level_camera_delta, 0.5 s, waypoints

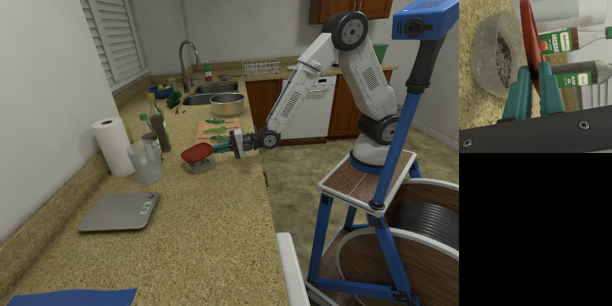R -94 441 804, -99 17 0, -17 -99 0, 9. Camera 1435, -4 50 87, 100 8 0

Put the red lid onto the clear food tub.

R500516500500500501491
